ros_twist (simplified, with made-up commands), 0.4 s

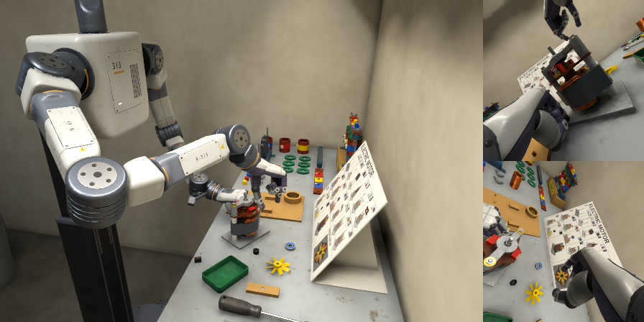R 553 -73 193, 16 -11 -98, 64 77 2, 24, tips 15 20 124, 15 74 126, 6 44 74, -10 40 66, -21 39 60. L 462 91 19, 62 -11 -78, -77 13 -63, 0, tips 21 -44 81, 18 -45 124, 6 -44 75, -10 -40 66, -22 -39 59. Base. Camera 668 -846 644, -22 89 -39, 97 24 -1

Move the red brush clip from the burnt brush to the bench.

right_twist: {linear: {x: -0.184, y: 0.181, z: 0.010}, angular: {x: -0.40, y: -0.59, z: 0.16}}
right_gripper: {position: 0.018}
right_thumb: {thumb_x: 0.000, thumb_y: 0.003, thumb_z: -0.001}
right_index: {index_x: 0.000, index_y: -0.007, index_z: -0.001}
right_middle: {middle_x: 0.000, middle_y: 0.000, middle_z: 0.000}
right_ring: {ring_x: 0.003, ring_y: 0.000, ring_z: 0.000}
right_little: {little_x: 0.000, little_y: 0.000, little_z: 0.000}
left_twist: {linear: {x: 0.000, y: 0.000, z: 0.000}, angular: {x: 0.00, y: 0.00, z: 0.00}}
left_gripper: {position: 0.000}
left_thumb: {thumb_x: 0.000, thumb_y: 0.000, thumb_z: 0.000}
left_index: {index_x: 0.000, index_y: 0.000, index_z: 0.000}
left_middle: {middle_x: 0.000, middle_y: 0.000, middle_z: 0.000}
left_ring: {ring_x: 0.000, ring_y: 0.000, ring_z: 0.000}
left_little: {little_x: 0.000, little_y: 0.000, little_z: 0.000}
cmd_vel: {linear: {x: 0.000, y: 0.000}, angular: {z: 0.000}}
